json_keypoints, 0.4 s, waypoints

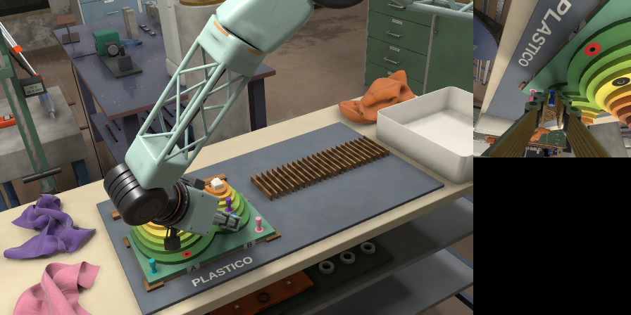R 728 439 68, 10 -70 -70, 99 13 0, 15. Camera 116 1029 751, 59 -62 -52, -75 -65 -9
{"arm": {"points": [716.5, 523.0, 152.3, 710.7, 436.2, 67.8, 745.6, 440.9, 67.9]}}

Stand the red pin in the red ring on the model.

{"arm": {"points": [717.1, 524.7, 155.3, 706.9, 437.2, 70.9, 750.7, 443.1, 71.1]}}
